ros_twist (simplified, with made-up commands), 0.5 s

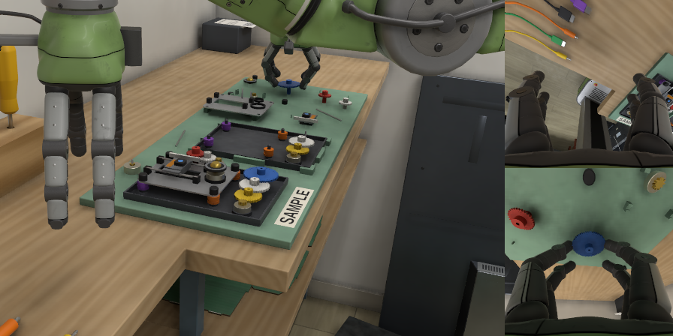R 502 -393 45, 9 -33 -94, 97 26 0, 44, tips 18 -29 147, 18 30 147, -18 30 147, -18 -30 147. L 434 403 143, 0 0 -100, 51 -86 0, 126, tips 18 74 147, 18 -74 147, -18 -74 147, -18 74 147. Base. Camera 120 814 374, 32 -86 -40, -92 -38 6

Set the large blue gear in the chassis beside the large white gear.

right_twist: {linear: {x: -0.008, y: 0.017, z: 0.047}, angular: {x: 0.00, y: 0.00, z: 0.00}}
right_gripper: {position: 0.026}
right_thumb: {thumb_x: 0.000, thumb_y: 0.008, thumb_z: -0.001}
right_index: {index_x: 0.000, index_y: -0.007, index_z: -0.001}
right_middle: {middle_x: 0.000, middle_y: -0.008, middle_z: -0.001}
right_ring: {ring_x: 0.000, ring_y: 0.008, ring_z: -0.001}
left_twist: {linear: {x: 0.000, y: 0.000, z: 0.000}, angular: {x: 0.00, y: 0.00, z: 0.00}}
left_gripper: {position: 0.126}
left_thumb: {thumb_x: 0.000, thumb_y: 0.000, thumb_z: 0.000}
left_index: {index_x: 0.000, index_y: 0.000, index_z: 0.000}
left_middle: {middle_x: 0.000, middle_y: 0.000, middle_z: 0.000}
left_ring: {ring_x: 0.000, ring_y: 0.000, ring_z: 0.000}
cmd_vel: {linear: {x: 0.000, y: 0.000}, angular: {z: 0.000}}
